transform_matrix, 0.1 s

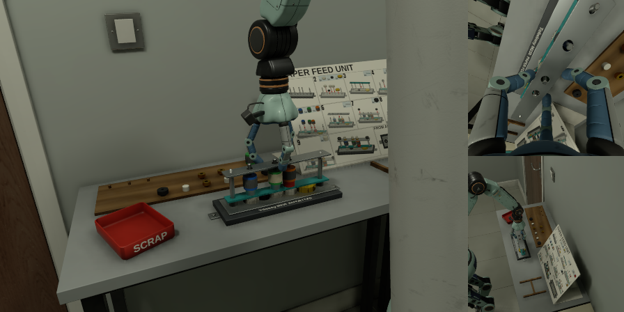R 406 59 100, 0 0 -100, 100 -2 0, 51, tips 0 -28 148, 30 20 147, -30 19 147. Base. Camera -199 371 357, 89 -31 -34, -36 -93 -7
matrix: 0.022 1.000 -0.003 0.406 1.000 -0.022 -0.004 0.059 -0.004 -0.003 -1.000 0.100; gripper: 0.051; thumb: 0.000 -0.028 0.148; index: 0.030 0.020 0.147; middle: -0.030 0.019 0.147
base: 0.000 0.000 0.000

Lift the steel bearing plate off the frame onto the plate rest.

matrix: 0.023 1.000 -0.002 0.406 1.000 -0.023 -0.003 0.059 -0.003 -0.002 -1.000 0.118; gripper: 0.036; thumb: 0.000 -0.019 0.145; index: 0.029 0.017 0.147; middle: -0.027 0.011 0.146
